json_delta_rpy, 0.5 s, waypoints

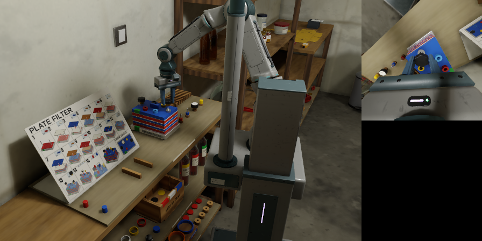R 238 452 183, -1 0 -100, -69 72 1, 36. Base. Camera -1087 78 833, 85 20 -48, 23 -97 0

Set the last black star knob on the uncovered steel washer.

{"arm": {"position": {"x": -1.0, "y": -0.3, "z": -11.0}, "rotation": {"roll": -0.7, "pitch": -0.4, "yaw": -0.1}, "grip": 0.00}}
